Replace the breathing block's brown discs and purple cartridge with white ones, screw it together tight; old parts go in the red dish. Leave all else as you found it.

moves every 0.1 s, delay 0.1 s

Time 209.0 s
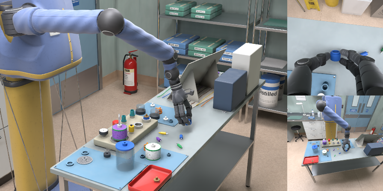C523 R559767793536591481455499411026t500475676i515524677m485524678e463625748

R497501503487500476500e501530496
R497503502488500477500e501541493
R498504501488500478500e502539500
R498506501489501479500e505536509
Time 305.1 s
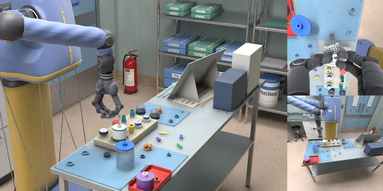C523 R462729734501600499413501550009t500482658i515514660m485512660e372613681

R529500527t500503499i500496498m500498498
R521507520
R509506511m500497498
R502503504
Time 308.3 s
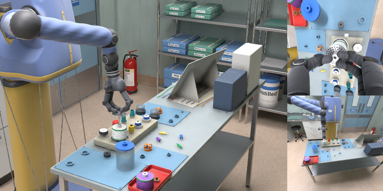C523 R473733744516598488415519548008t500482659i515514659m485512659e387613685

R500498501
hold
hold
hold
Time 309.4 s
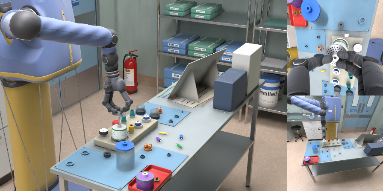C523 R473733744515598488415519548008t500482659i515514660m485513660e387613685

R500501502t500503498i500497499m500498499
R500503502
R500504501t500504497
R500498501i500497499m500498499
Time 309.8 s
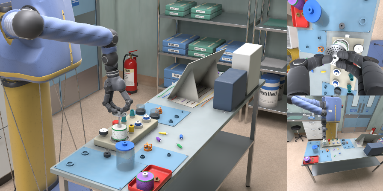C523 R473733744516597485415522548009t500482659i515514659m485512659e389612686

Rt500505497i500496499m500497499
hold
hold
hold
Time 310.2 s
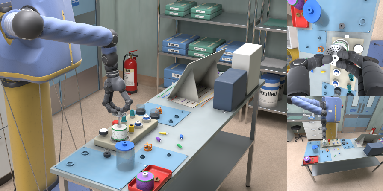C523 R473733744516597485415522548009t500482659i515514660m485513660e389612686

hold
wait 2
R500500501
Rt500503498i500497499m500497499
Ri500496499
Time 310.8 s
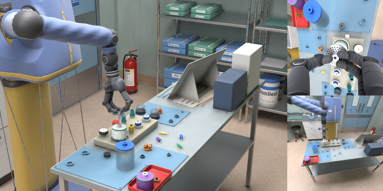C523 R473733744516597485415522548009t500482659i515514660m485513660e389612686

Rt500504498
R500499501t500505497i500496498m500497498
R500498502m500496498
R499498502
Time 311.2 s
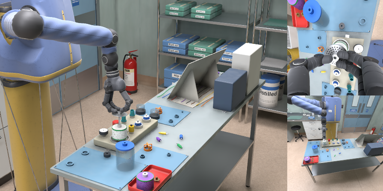C523 R473733744516597485415522548009t500482659i515514660m485513660e389612686

R499499502i500496499m500497499
R499500501t500503498i500497499m500498499
hold
R500500501
hold
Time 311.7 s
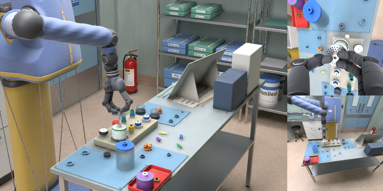C523 R473733744516597485415522548009t500482659i515514660m485513660e389612686

hold
Rt500504497m500497499
R500499503t500505497i500496499
R501498502
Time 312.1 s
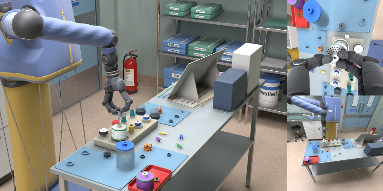C523 R473733744516597485415522548009t500482659i515514660m485512659e389612686

R501499502
R500500501i500496498
hold
hold
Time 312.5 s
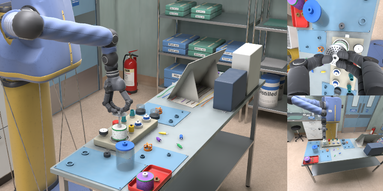C523 R473733744516597485415522548009t500482659i515514660m485513660e389612686

R501499502
R501498501
R500498501
R499499501
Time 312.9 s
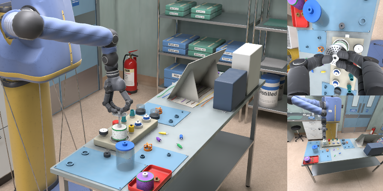C523 R473733744516598485415522548009t500482659i515514660m485513660e389612686

R499500501i500496499
R500501501t500504498i500497499m500498499
hold
R500500501t500504497m500497499
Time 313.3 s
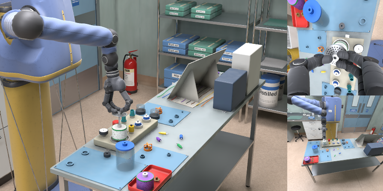C523 R473733744516597485415522548009t500482659i515514659m485513660e389613686

R500498500t500505497i500496499
hold
R500500501
hold
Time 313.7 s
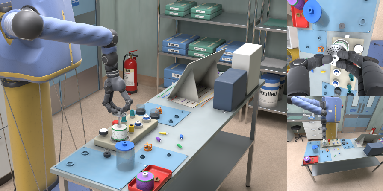C523 R473733744516598485415522548009t500482659i515514660m485513660e389613686

R500501501
hold
R499499501
R499498502
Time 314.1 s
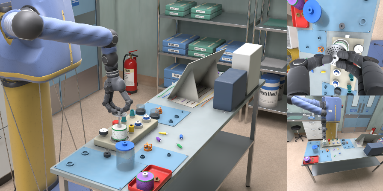C523 R473733744516597485415522548009t500482659i515514659m485512659e389613686

hold
R500500501t500504497i500498499m500498499
hold
R500501501
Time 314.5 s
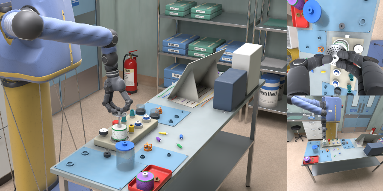C523 R473733744516597485415522548009t500482659i515514660m485512660e389613686

Rt500505497i500497499m500497499
R499499502
R499498502
R499499501
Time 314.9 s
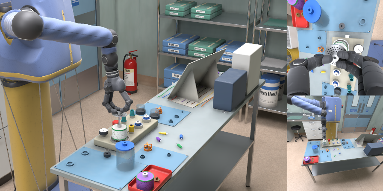C523 R473733744516597485415522548009t500482659i515514660m485513660e389613686

Rt500503498i500497499
R500500501
hold
R500500501
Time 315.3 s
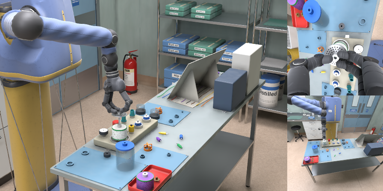C523 R473734744516597485415522548009t500483658i515514660m485513660e389613686

R500500501t500504498
R500501501t500504497i500496498m500496498
Rt500505497
R500500502
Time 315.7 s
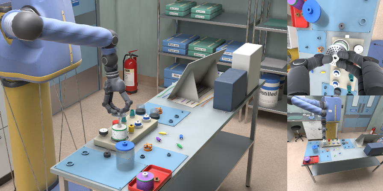C523 R473734744516597485415522548009t500483658i515514660m485513660e389614686

R500500502
R500501501
Rt500503498i500497499m500497498
R500500501
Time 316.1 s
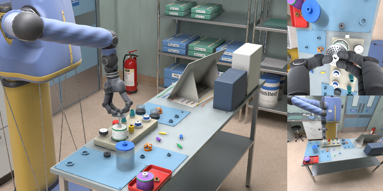C523 R473735744516597485415522548009t500483658i515514660m485513660e389614686

Rt500504497i500496498m500496498
R500500502
R500500502t500505497
R500500501t500504498
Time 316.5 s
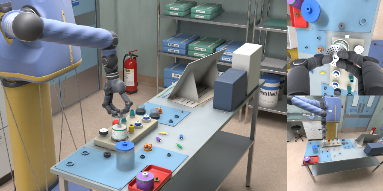C523 R473735744516597485415522548009t500483658i515514660m485513660e389614686

R500500501t500503498i500497499m500497499
R500500501
R500500501t500504498i500496499
R500500501t500503498
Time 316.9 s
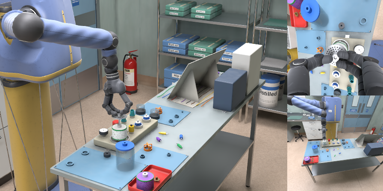C523 R473736744516598485415522548009t500483658i515514660m485513660e389615686

R500500501t500504498i500496498m500496498
R500500501
R500500501i500495498
R500500501t500505497
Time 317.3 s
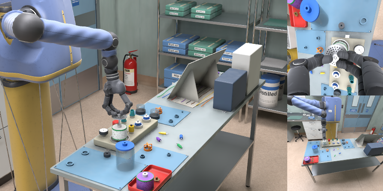C523 R473737744516598485415522548009t500482659i515514660m485513660e389615686

R500500501
R500500502
R500501501
R500501501
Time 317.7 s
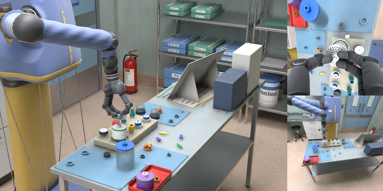C523 R473737744516597485415522548009t500482659i515514660m485513659e389615685

R500501501
hold
R500500501
R500500501
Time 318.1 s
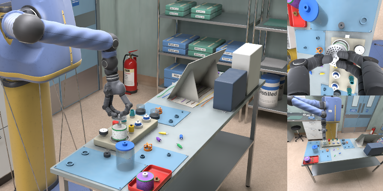C523 R473738744516598485415522548009t500482659i515514661m485513659e389616685

R500501502
hold
R500500501
R500500501
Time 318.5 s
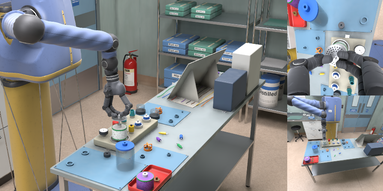C523 R473739744516597485415522548009t500482659i515514661m485513660e390616685

R500501501
hold
R500500502
R500500502
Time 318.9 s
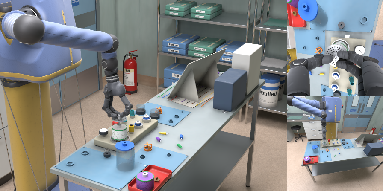C523 R473739744516597485415522548009t500482659i515514661m485513660e390617685

R500501501
hold
R499500501
R500500501i500495497m500496499
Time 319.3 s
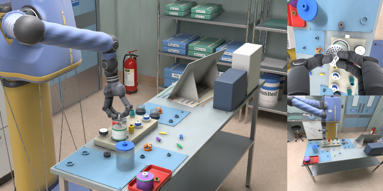C523 R473740744516597485415522548009t500483659i515514661m485513660e390617685

R500501501
Rt500504498m500497499
R500500502m500496499
R500500502
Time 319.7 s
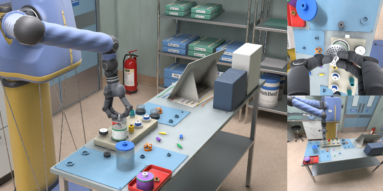C523 R473740744516598485415522548009t500482659i515514660m485513660e390618685

R500500501
R500500501t500505497
R500500501
R500500501501501500500
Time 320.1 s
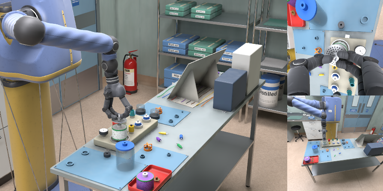C523 R473741744516598485415522548009t500482659i515514660m485513660e390618685

R500500501
R500500501500500500500
R500500501
R500500501
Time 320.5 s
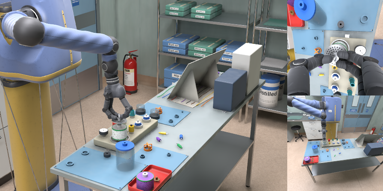C523 R473742744516598486415521548009t500482659i515514660m485513660e390619685

R500500501
R500501501
hold
R500500501
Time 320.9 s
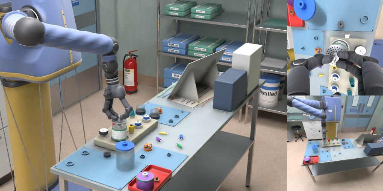C523 R473742744516598486415521548009t500482659i515514660m485513660e390619685

R500500501
hold
R500501501
hold
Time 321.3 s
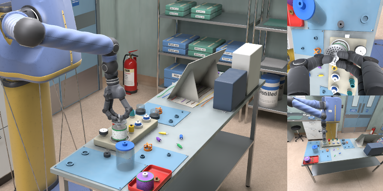C523 R473743744516598486415521548009t500482659i515514660m485513660e390619685

R500501501
hold
R500500501
R500500501
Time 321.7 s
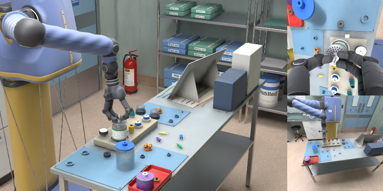C523 R473743744516598486415521548009t500482659i515514660m485513660e390620685

R500501501
hold
R500501501
hold
